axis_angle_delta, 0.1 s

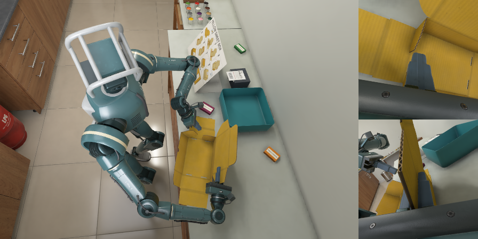R 556 -159 141, -4 100 1, 96 5 -28, 2. L 423 54 119, 62 -11 -78, 9 -97 21, 0. Base. Camera 366 -499 1142, -5 49 -87, 98 20 6

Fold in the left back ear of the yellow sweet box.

right position: -0.2 0.1 -1.5; rotation: -0.56 0.81 0.18 1.5; gripper: 0.0
left position: -0.3 -0.9 0.2; rotation: 0.96 -0.28 -0.08 6.2
base: 0.0 0.0 0.0
